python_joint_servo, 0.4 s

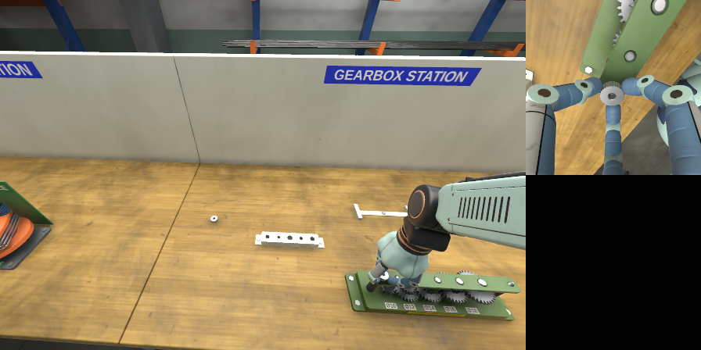R joints 13 -5 133 3 43 169, 289 -68 126, -1 0 -100, -100 7 1, 24, tips 0 -22 145, 17 9 145, -17 10 145. Torso joints 250. Base. Camera 58 215 646, 75 4 -66, 6 -100 0
arm.servo_j([0.224, -0.079, 2.315, 0.048, 0.758, 2.953])
arm.gripper.move(0.024)
arm.move_thumb(0.000, -0.022, 0.145)
arm.move_index(0.017, 0.009, 0.145)
arm.move_middle(-0.017, 0.010, 0.145)
torso.move(0.250)
base.move(0.000, 0.000, 0.000)

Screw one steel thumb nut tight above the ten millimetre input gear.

arm.servo_j([0.223, -0.080, 2.316, 0.043, 0.756, 2.348])
arm.gripper.move(0.026)
arm.move_index(0.018, 0.010, 0.144)
arm.move_middle(-0.018, 0.010, 0.144)
